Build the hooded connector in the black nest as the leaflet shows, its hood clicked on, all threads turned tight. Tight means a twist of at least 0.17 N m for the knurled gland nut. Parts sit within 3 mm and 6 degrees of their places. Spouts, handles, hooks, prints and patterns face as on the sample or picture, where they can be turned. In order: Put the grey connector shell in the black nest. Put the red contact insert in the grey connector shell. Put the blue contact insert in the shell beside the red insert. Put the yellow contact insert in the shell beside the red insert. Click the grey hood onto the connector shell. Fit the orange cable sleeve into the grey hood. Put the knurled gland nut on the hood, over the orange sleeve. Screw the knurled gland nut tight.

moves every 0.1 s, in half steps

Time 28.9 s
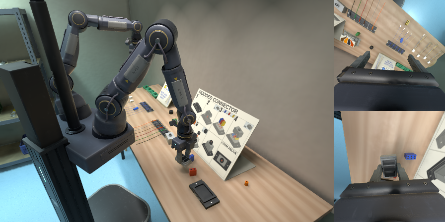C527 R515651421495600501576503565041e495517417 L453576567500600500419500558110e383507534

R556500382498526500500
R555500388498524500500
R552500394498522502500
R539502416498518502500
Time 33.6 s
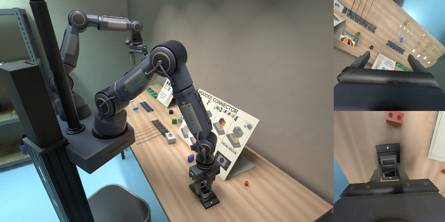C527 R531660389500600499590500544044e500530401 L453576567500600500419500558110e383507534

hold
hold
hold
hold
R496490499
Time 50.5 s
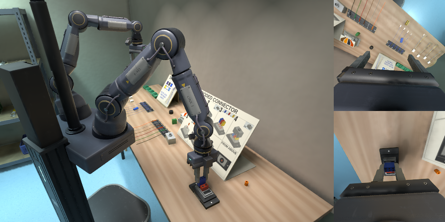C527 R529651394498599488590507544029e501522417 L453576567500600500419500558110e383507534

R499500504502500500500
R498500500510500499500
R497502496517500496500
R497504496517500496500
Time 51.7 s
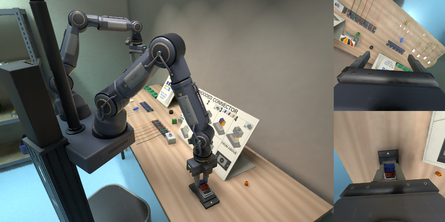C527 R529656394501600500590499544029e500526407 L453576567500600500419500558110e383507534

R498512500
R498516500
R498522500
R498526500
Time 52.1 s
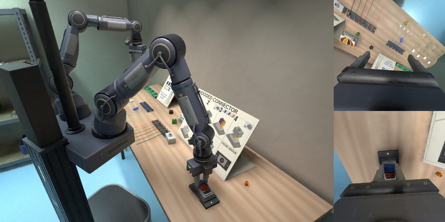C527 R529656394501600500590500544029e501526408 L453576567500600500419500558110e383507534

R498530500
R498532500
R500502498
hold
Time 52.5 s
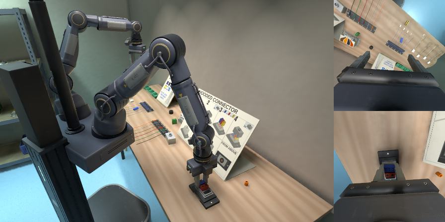C527 R529656394500600500590500544029e500526408 L453577567500600500419500558110e383507534

hold
R498502500
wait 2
R498500500
R498498500500500500516
hold
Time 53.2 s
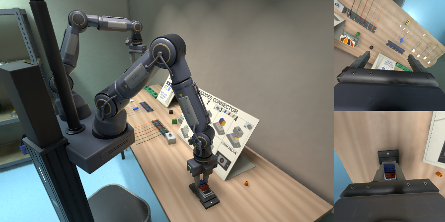C527 R529656394500600500590500544029e500526408 L453576567500600500419500558110e383507534

hold
hold
hold
hold
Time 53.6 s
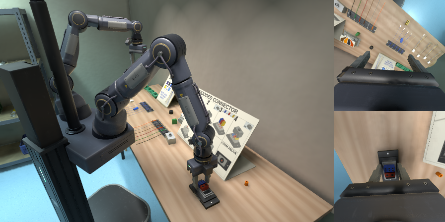C527 R529656394500600500590500544045e500526408 L453576567500600500419500558110e383507534

hold
hold
R496486499
R496476501500498500500
R493476509500492500500
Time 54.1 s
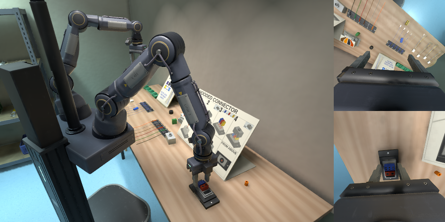C527 R529654394500600500589500545045e499524408 L453576567500600500419500558110e383507534

R485482520500486500500
R470488546500474500500
R456492573500462500500
R445496594500452500500
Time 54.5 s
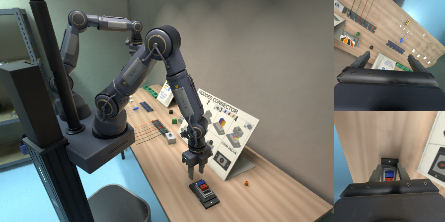C527 R524651404500600500579500561045e496519413 L453576567500600500419500558110e383507534

R436496606500446500500
R431498612500444500500
R435498610500446500500
R435500610500446500500
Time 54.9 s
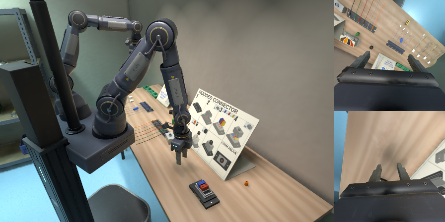C527 R510651427500600499549500587045e496515426 L453576567500600500419500558110e383507534

R435500608500446500500
R435498610500444500500
R432498614500442500500
R431498614502442500500
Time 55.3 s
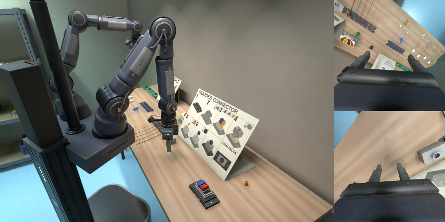C527 R497651451501600499509501600045e494514451 L453576567500600500419500558110e383507534

R431498614502444500500
R429500610500444502500
R427500611500442502500
R425498611502442500500
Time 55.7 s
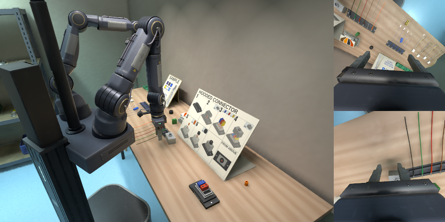C527 R482651475500600499467501595045e480514475 L453576567500600500419500558110e383507534

R425498607502444500500
R424500605500444500500
R422500603500444500500
R420498602502444502500
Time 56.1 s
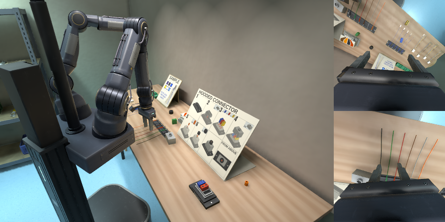C527 R465651498501600499431502572045e463515488 L453576567500600500419500558110e383507534

R420498600502444502500e468514530
R418500600500444502500
R419500596500446500500
R416500598502444500500
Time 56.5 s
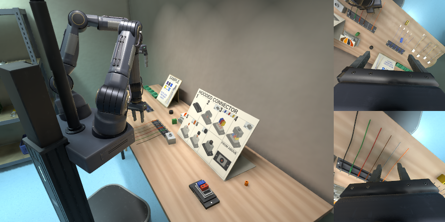C527 R448651520501600499408501539045e455519495 L453576567500600500419500558110e383506534

R414500600502442500500
R416500598500444502500
R416498598500444502500
R418500598502444500500
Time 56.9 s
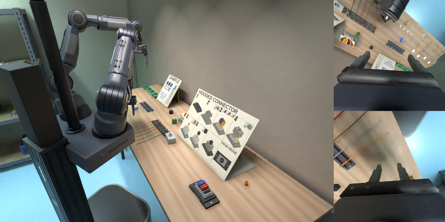C527 R430651541500600499400500497045e450527504 L453576567500600500419500558110e383506534

R416500598502444500500
R428500585500452500500
R438502573502458502500
R459506547502470502500
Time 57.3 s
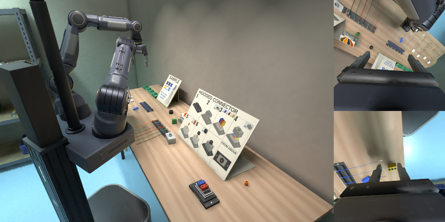C527 R414652560500600499408500461045e445540512 L453576567500600500419500558110e383506534

R478508525502482500500
R490510511
R498512502502498500500
R500508498
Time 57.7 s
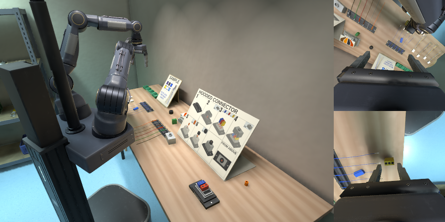C527 R411654564500600500412500453045e443544514 L453576567500600500419500558110e383506534

hold
hold
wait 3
R503498496
R505498495
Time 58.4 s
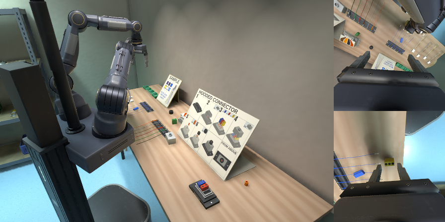C527 R412655564500600500412500453045e443544514 L453576567500600500419500558110e383506534

R503500496
hold
hold
R501510496
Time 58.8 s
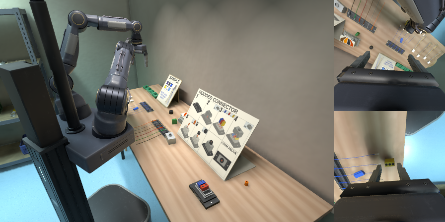C527 R412655564500600500412500453045e443544514 L453576567500600500419500558110e383506534

R501520494
R501522494
R501518496500500500460
R500510498500500500460
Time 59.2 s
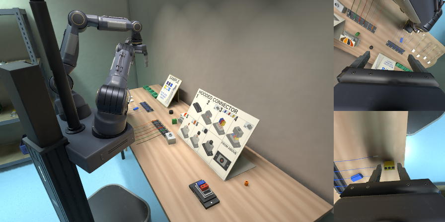C527 R412660563500600500412500453044e442546515 L453576567500600500419500558110e383506534

R500504498500500500460
R500500498500500500464
hold
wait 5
R500488498
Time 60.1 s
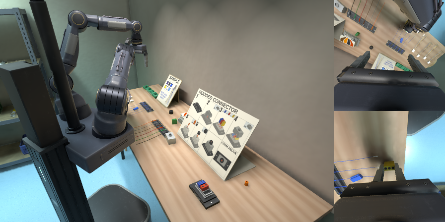C527 R412660563500600499412500453029e442547516 L453576567500600500419500558110e383506534

R500476498502502502500
R498460498502510502500
R503452494502518502500
R515452480500524502500
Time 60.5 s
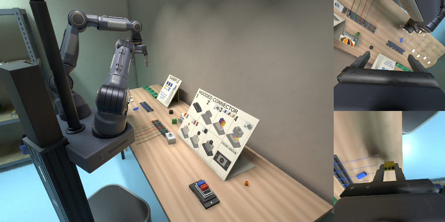C527 R412651562499600501408499462029e443541513 L453576567500600500419500558110e383506534

R534460460500530502500
R555472433500538502500
R570482412500544502500e542438453
R578490401500550502500e543442451
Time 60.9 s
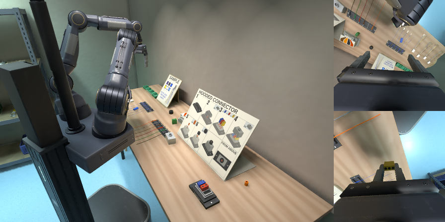C527 R425646547497600501400498490029e450528505 L453576567500600500419500558110e383506534

R580496400498552502500
R582496398498552502500
R582498398498552502500
R580498400498550502500
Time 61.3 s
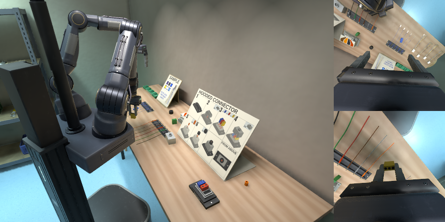C527 R443646526496600502405496530029e457518494 L453576567500600500419500558110e383506534

R578498401498550502500
R580496402498550502500
R580496400498550502500
R578498399498550502500
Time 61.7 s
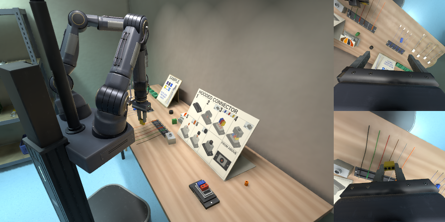C527 R460645504495600502422495563029e466512483 L453576567500600500419500558110e383506534

R578498397498552502500
R578498395498552502500
R574498397498550502500
R572498395498550502500
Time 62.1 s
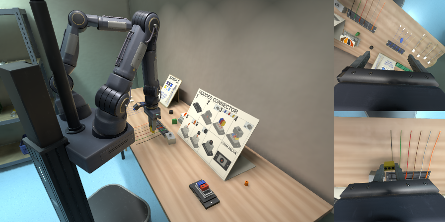C527 R476645482494600503452494587029e478509469 L453576567500600500419500558110e383506534

R572498395496550501500
R571496392496552501500
R569496390496552503500
R567498390496550503500
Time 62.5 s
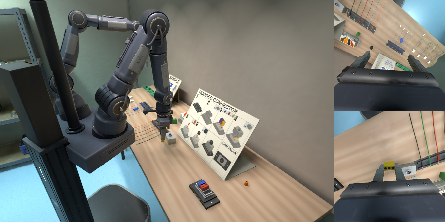C527 R491645459493600503489496599029e488509447 L453576567500600500419500558110e383506534

R567498390496552501500
R563498389496552501500
R561498389497550504500
R564498385497552504500
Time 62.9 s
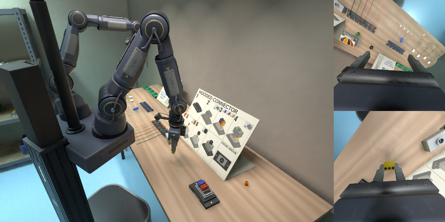C527 R506644435492600504527498596029e490510429 L453576567500600500419500558110e383506534

R563496387496552503500
R563496389494550503500
R563498387494552503500
R561498389496552501500e523528465
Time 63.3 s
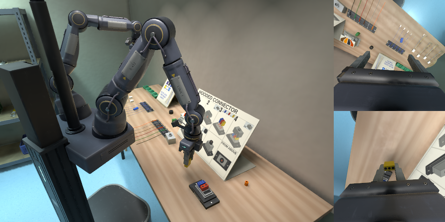C527 R520644411490599504561503579029e493514421 L453576567500600500419500558110e383506534

R561498391496550501500e525532465
R559498393496548503500
R553500402496544503500
R540500423496536501500
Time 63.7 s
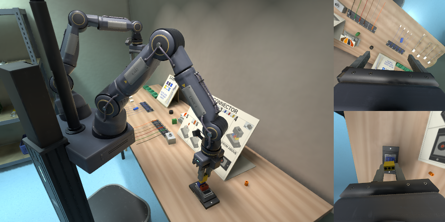C527 R532644389489599505584506553029e499522414 L453576567500600500419500558110e383506534

R527502447498524502500
R514508472498514500500
R503516490498508500500
R498518500
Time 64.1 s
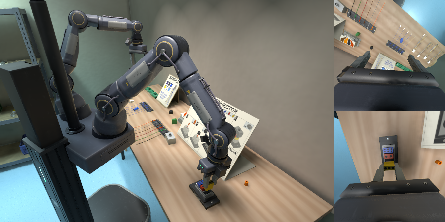C527 R535647384489599505589508544029e503527412 L453576567500600500419500558110e383506534

R498516502
R498510500
hold
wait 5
R496498501
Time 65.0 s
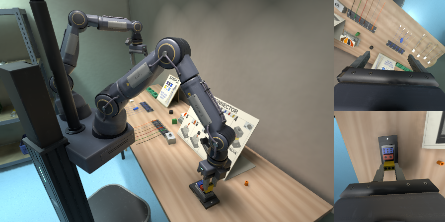C527 R535649384489599505589507544029e504528411 L453576567500600500419500558110e383506534

hold
R496498501
hold
hold
hold
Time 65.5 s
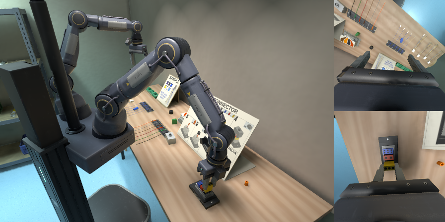C527 R535649384489599505589507545029e504528411 L453576567500600500419500558110e383506534

R496502499
R494508501
R496508503
R496506501
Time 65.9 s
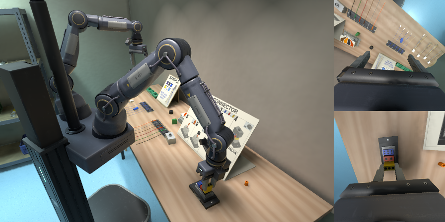C527 R534650385489599505589507544029e504529411 L453576567500600500419500558110e383506534

R498502500
R500500500
R500500500499500496500
R496502499495500489500
